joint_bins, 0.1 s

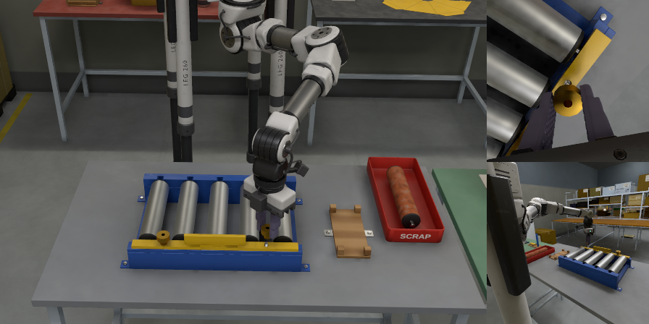R joints -26 104 108 75 71 77 -166, 848 -96 120, 0 0 -100, 85 53 0, 27. Torso joints 656. Base. Camera 1815 -417 989, -80 22 -56, 25 97 1

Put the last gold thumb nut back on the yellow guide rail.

128 127 129 128 129 127 126 1 128 128 128 128
